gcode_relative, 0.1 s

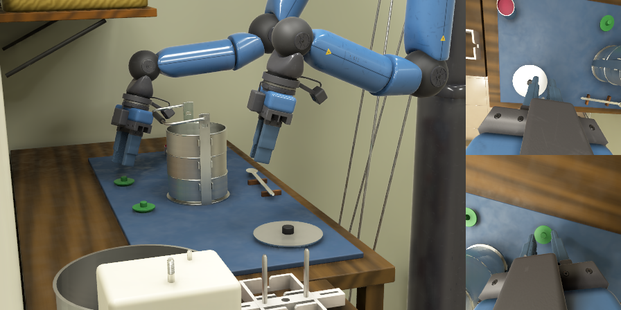R 647 -154 71, 30 14 -94, 42 -91 0, 32. L 453 256 167, 27 -3 -96, -9 -100 1, 20. Base. Camera 905 1519 523, -29 -92 -26, -95 30 -1

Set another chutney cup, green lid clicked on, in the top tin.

T1 G91 G1 X0.5 Y0.8 Z-1.9
T2 G91 G1 X0.0 Y10.5 Z-6.8 A-0.1 B0.0 C0.9 S20.4
